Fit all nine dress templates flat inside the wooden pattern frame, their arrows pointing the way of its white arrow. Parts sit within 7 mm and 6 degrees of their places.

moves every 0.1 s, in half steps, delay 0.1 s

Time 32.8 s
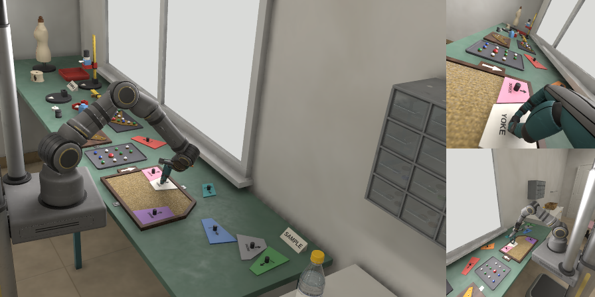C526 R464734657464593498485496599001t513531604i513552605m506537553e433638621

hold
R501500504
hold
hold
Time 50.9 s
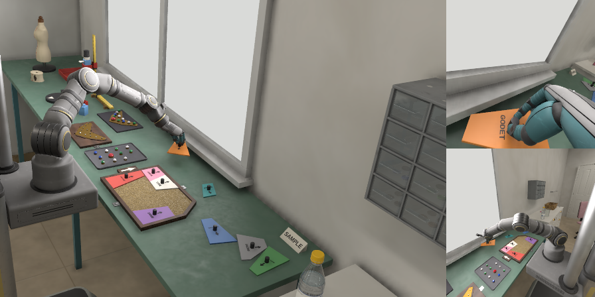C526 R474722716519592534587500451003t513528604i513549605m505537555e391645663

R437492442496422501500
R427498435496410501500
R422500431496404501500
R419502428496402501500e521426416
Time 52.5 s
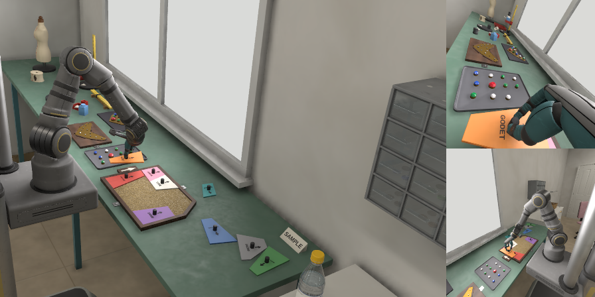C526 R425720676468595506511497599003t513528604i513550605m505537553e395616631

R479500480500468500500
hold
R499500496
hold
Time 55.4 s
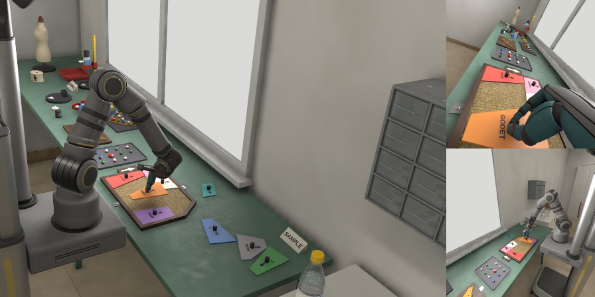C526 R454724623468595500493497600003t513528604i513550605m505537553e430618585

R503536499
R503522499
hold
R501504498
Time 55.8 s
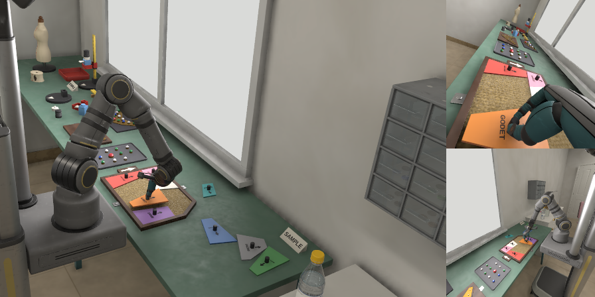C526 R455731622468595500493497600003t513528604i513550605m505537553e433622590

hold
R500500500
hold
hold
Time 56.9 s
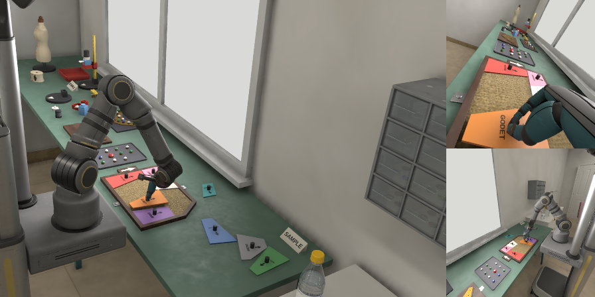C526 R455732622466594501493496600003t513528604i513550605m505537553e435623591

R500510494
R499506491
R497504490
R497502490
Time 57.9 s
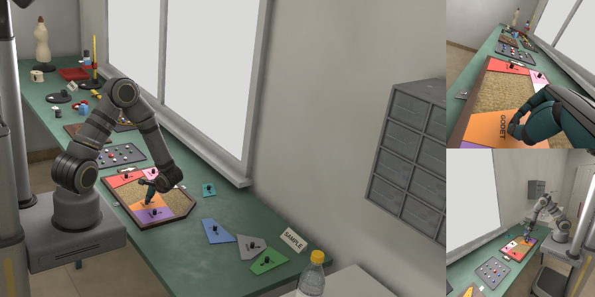C526 R454735621464593502493495600003t513528604i513550605m505537553e437625592

R501496498t500498500i500501500
R501476498t500498500i500502500
R503454497500502500500t500497500i500502500
R517446489500514500500t500494500i500506500m500500501
R535450478499530502500t500493501i500508500m500498503
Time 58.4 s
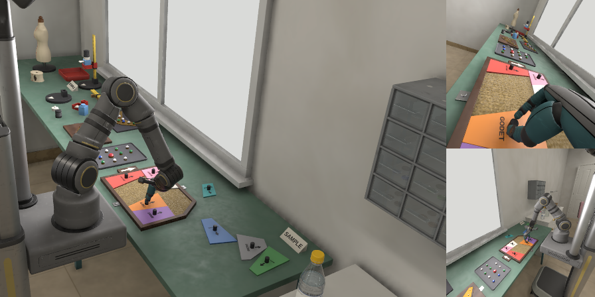C526 R454732620464593502493495600006t513526604i513553605m505537553e436624590

R559468465499552502500t500494501m500499506
R580482454499572502500m500500505
R596492442498588499500t500498500m500500505
R607498436498598499500m500501504
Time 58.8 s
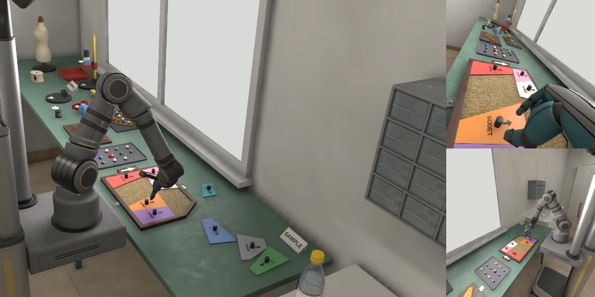C526 R462726616465593510516495599016t512519605i513560605m505536558e434619584

R612500433498602499500t500499500e505492480
R615500432497604501500e502496488
R612500433497606501500
R613500431497606501500
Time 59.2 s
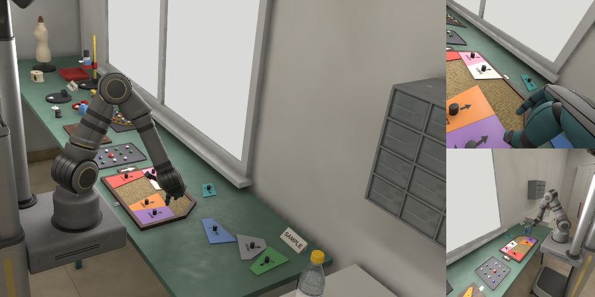C526 R479725607475593526565496576018t512518604i513561605m505537562e435618580

R612500433497606501500
R612500433497606501500
R611500435499606502500
R611500437500608500500e506522542
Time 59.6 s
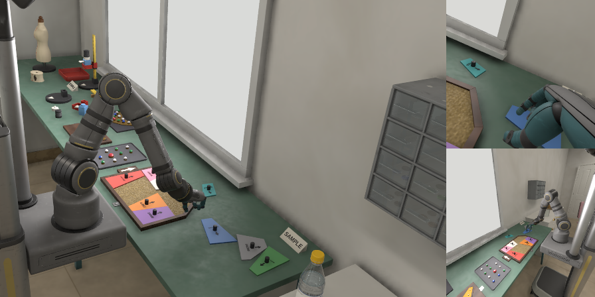C526 R498725596492593535596498528018t512518605i513561605m505537562e435618580

R613498437500608500500e508532556
R612498439497606501500e513542566
R614498440499606502500
R613500444500604500500
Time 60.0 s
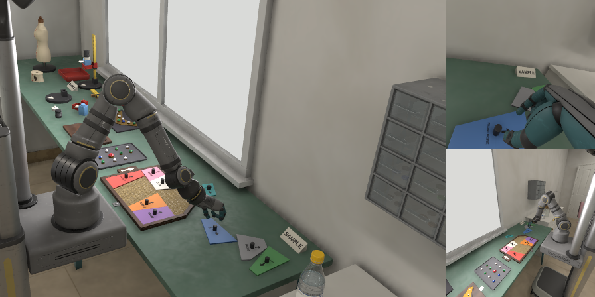C526 R516725586511593534595499470018t512518605i513561605m505537562e437622586

R608502446500600500500
R599504452500592500500
R584512459500580500500
R571524467500566500500
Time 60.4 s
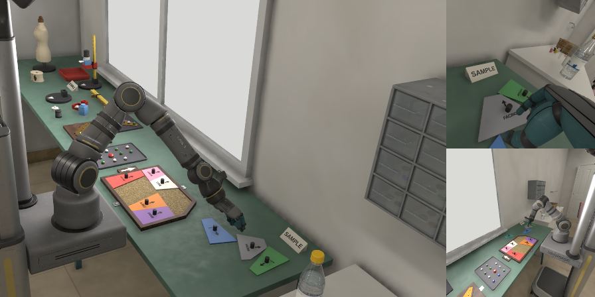C526 R534725576527594523565500424018t512518605i513561605m505537562e444631594

R550538477500548500500
R533548484500530500500
R518540491500516500500
hold
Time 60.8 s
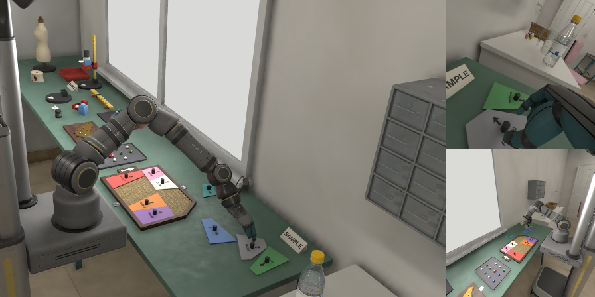C526 R543730572532594514539500408018t512518605i513561605m505537562e452643598

R503508499
hold
hold
R504508501t501503500i500497500
R506516502t501505500i500495500
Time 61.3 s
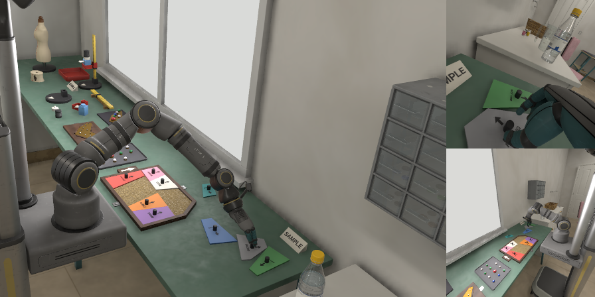C526 R544733571533594513536500407018t512518605i513561605m505537562e453646598

R506522502t500505500
R504520499t500505500i500495500
Rt500504500i500495500
Rt500504500i500495500
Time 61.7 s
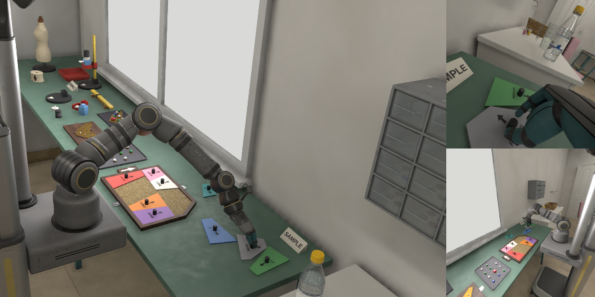C526 R545736571532594513536500407011t513523605i513556605m505537562e454648599

R500502500t500504500i500495500
R500502500498500499500t499504500i500495500
Rt500505500i501495500
R500498500t500503499i500496499
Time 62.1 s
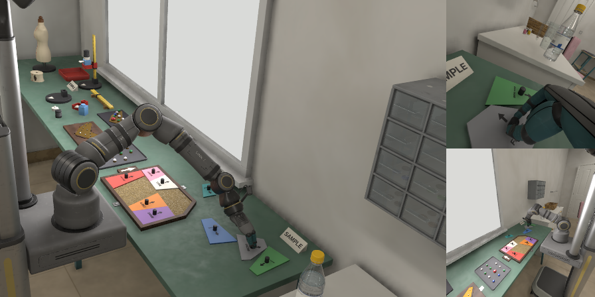C526 R545737571533594513536500407004t513527605i513551606m505537562e455649599

R500482500t500507498i501493497m500500498
R499464502t501510496i502489495m500500497
R486440510500496500500t501511496
R468428525500494500500t502512496i502489496m500500497
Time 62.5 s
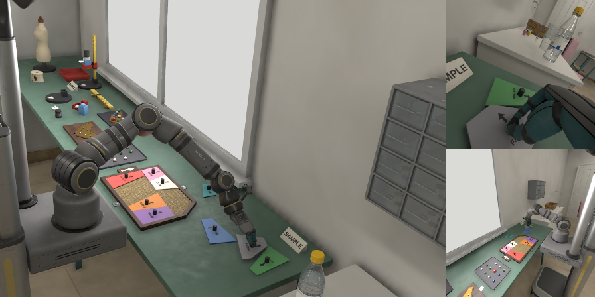C526 R545735571533594512536499407003t513527605i513549605m505537560e454648599

R441436549500488500500i501490497
R416454570500486500500m500500497
R399474584499482502500
R393488590499482502500
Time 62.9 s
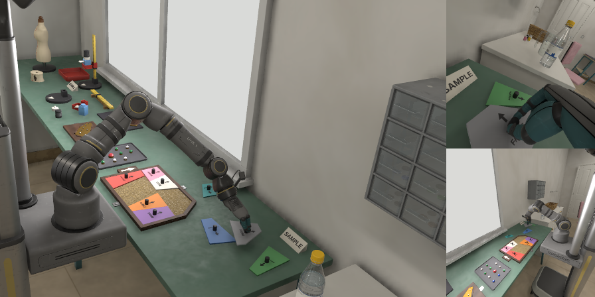C526 R538725578532594514541499409003t513528604i513549605m505537557e444639601

R390496591497482501500t501511497i502489496m500500498
R388500590497480501500
R388500590497480501500
R388500590499480502500m500500498e399482505
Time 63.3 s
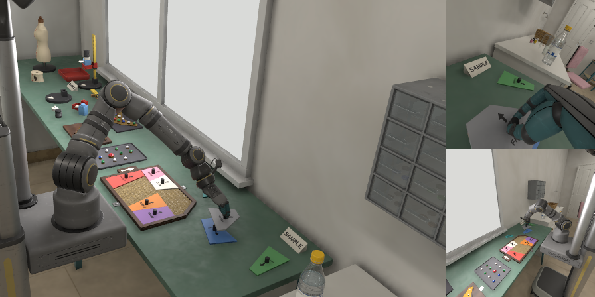C526 R520724592531594516550499413003t513528604i513549605m506537555e427634606

R390500591499482502500e403486498
R390500591499482502500e407488493
R390500591497480501500e408492489
R390502591497480501500e414496487
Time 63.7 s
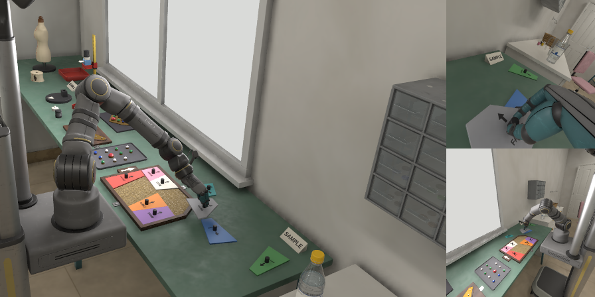C526 R502724607528594519559498419003t513528604i513549605m506537553e411632607

R399512584498482499500e427504492
R414526572500486500500e441514499
R441540547500490500500
R466546526
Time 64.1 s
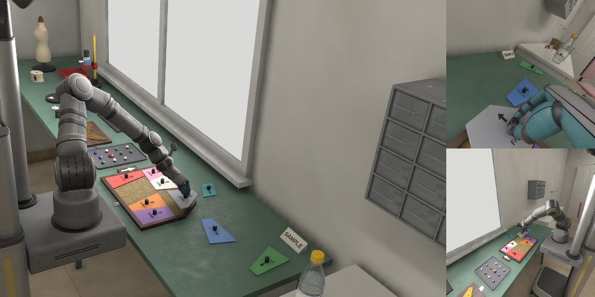C526 R486725621527594520567497425003t513528604i513549605m506537553e399632605

R486534510
R497520503
hold
hold
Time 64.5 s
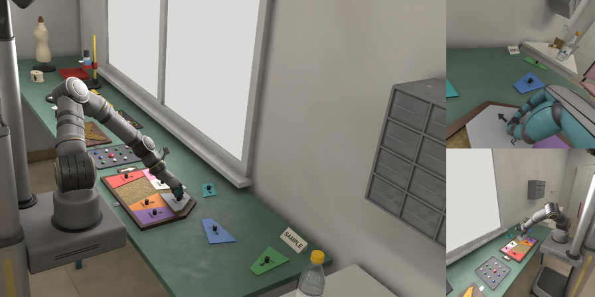C526 R481731624526594521568497427003t513528604i513549605m506537553e396636608

hold
hold
R503502499501502511500
R504506499502504518500
R506510500502504518500
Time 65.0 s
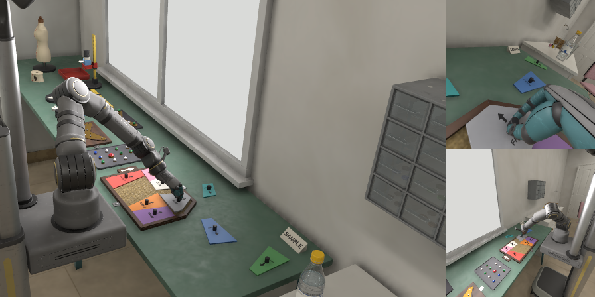C526 R481732624525594521568498427003t513528604i513549605m506537553e397636608

R504510499
R504508499
R504504501
R506502500
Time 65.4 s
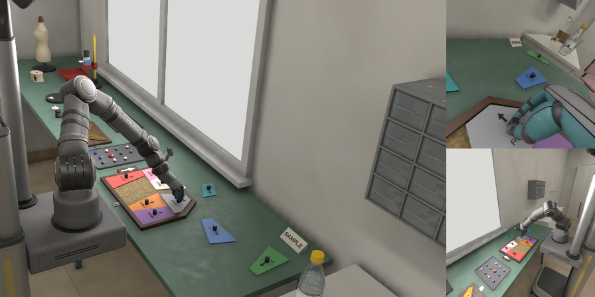C526 R481733625519596521567504426003t513528604i513549605m506537553e402634607

R506500500
R504500499503500497500t502512496m500501499
R503502499504500495500
R501502496504500495500
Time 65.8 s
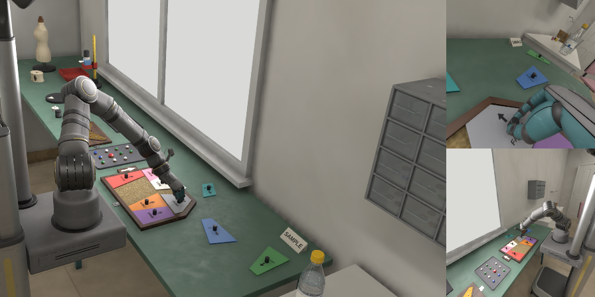C526 R482734625519596522567504426003t513528604i513549605m506537553e402635608

R502504494
R504502495501500496500
R504502495501500498500
hold
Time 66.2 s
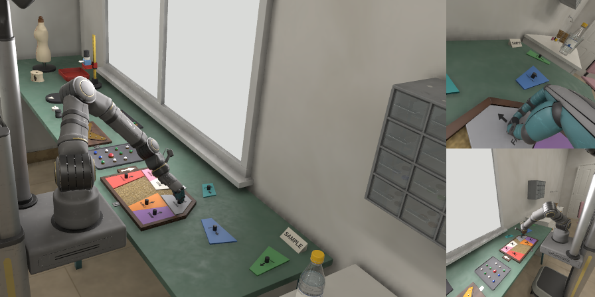C526 R482734624521595523567503426003t513528604i513549605m506538552e401635608

hold
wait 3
R503500497
hold
hold
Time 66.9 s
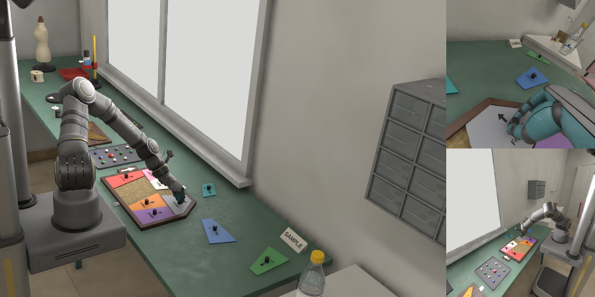C526 R483734624522595523567503426003t513528604i513549605m506538552e401636608

hold
R503502499t502509498i501492498
Rt500503499i500497499
Rt500499500i500501500
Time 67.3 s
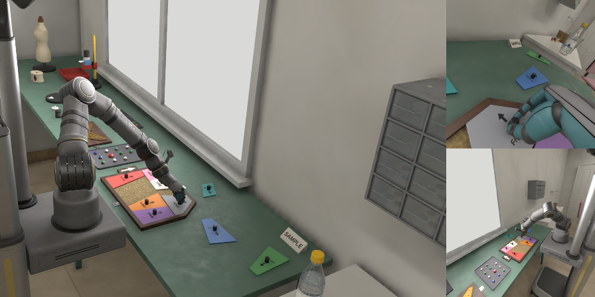C526 R483734624522595523567503426003t513528604i513549605m506538552e401636608

R503496499t500499500
R501478498t500499500i500502500
R504460501t500498500i500503500
R519448524501502498500t501495500i500506500m500500501
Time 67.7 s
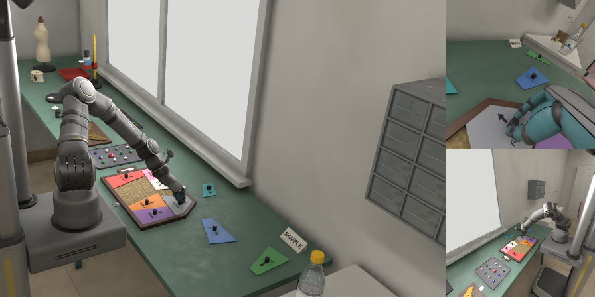C526 R483734624522595523567503426006t513526605i513551605m506538552e401635608

R539450547501506498500t500492500i499509500m500497503
R560464578501508496500m500500505
R573482595502510494500m500500505
R580494606503510492500i500502500m500500505
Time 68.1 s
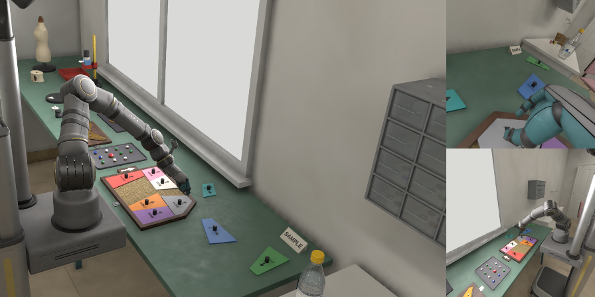C526 R487726630523595523565502424016t513519605i513559605m506536555e403634607

R583502607503510492500m500500505
R580512604502508494500m500499504
R573526595502508494500
R552540569
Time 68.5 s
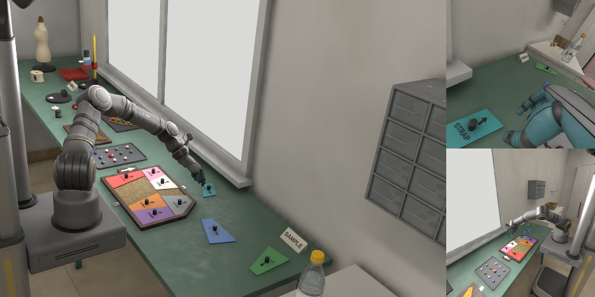C526 R500726647528593522561500421019t512518605i513561605m506537561e413645615

R532548543
R515538518
R506522506503500499500
hold
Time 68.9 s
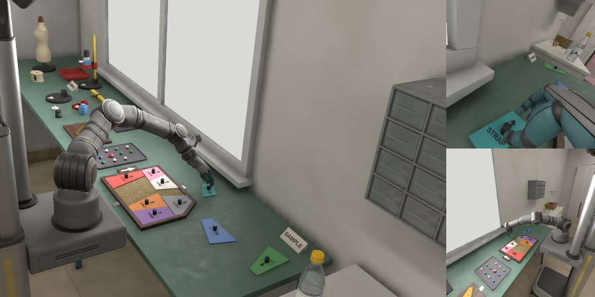C526 R507732656530593522559500419018t512517605i513561605m506536562e421657619

hold
hold
R504508501t500504500i500497500
R507516505t500506500i500494500
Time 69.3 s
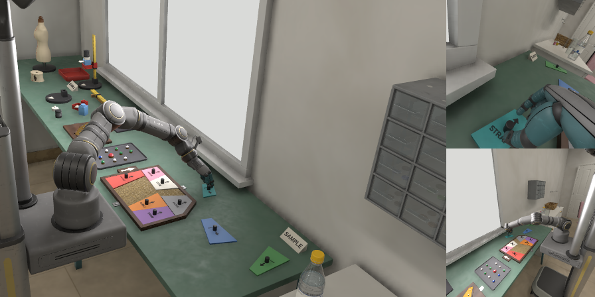C526 R507734656530593522559500419018t512517605i513561605m506536562e422657619

R508522503
R506520502t500505500i500494500
Rt500505500i500494500
R503506499i500494500
